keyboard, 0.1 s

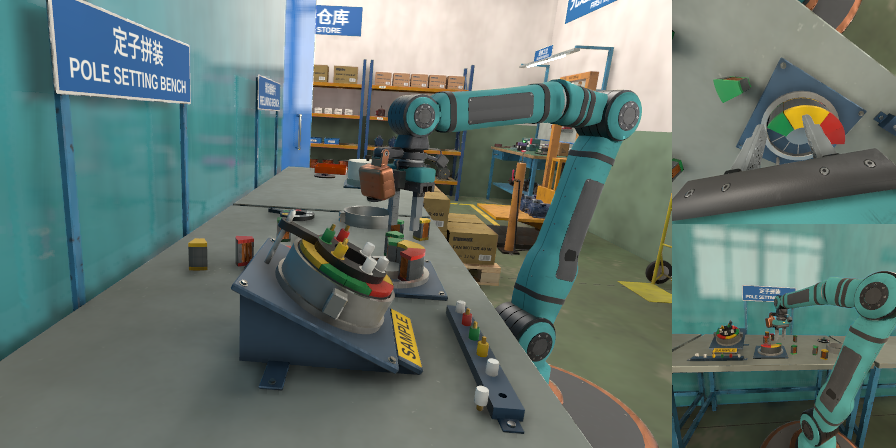R 158 214 938, 0 100 -2, 64 -1 -77, 51. Base. Camera 321, 1 23 97, 100 -6 0

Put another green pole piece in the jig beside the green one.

> a1 f3 w20
